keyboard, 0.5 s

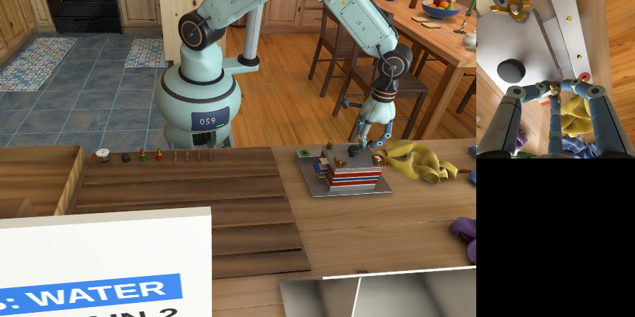R 409 567 794, 0 100 0, 70 0 71, 21, tips 0 -16 147, 17 9 147, -18 10 147. Base. Camera 681, 3 63 77, 100 -5 0

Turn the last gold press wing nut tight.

> x11 thumb 0 6 -2 index -6 -3 -3 middle 5 -3 -3
